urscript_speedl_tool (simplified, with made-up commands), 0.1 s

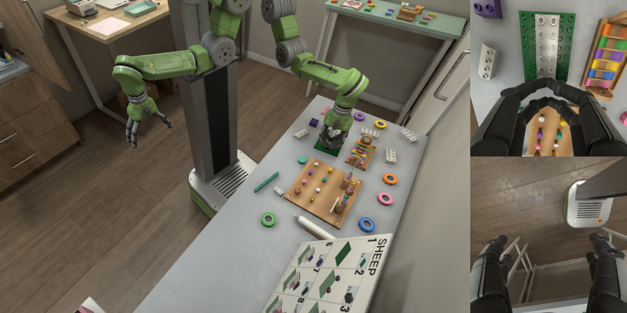R -314 684 697, 0 100 0, 74 0 67, 126, tips 18 -74 147, 18 74 147, -18 74 147, -18 -74 147. L 356 726 684, 1 100 -2, 87 -2 -50, 0, tips 19 1 143, 18 -7 144, -18 -5 146, -18 4 146. Base. Camera 786, 0 76 65, 100 0 0

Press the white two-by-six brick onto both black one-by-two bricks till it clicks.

right: speedl(in_tool([-0.008, 0.000, 0.001, 0.00, 0.00, 0.00]), a=5)
right: rq_move(0)
right: set_thumb([0.000, 0.000, 0.000])
right: set_index([0.000, 0.000, 0.000])
right: set_middle([0.000, 0.000, 0.000])
right: set_ring([0.000, 0.000, 0.000])
left: speedl(in_tool([0.001, 0.009, -0.042, 0.00, 0.11, 0.00]), a=5)
left: rq_move(255)
left: set_thumb([0.000, 0.000, 0.000])
left: set_index([0.000, 0.000, 0.000])
left: set_middle([0.000, 0.000, 0.000])
left: set_ring([0.000, 0.000, 0.000])
set_base([0.000, 0.000, 0.00])
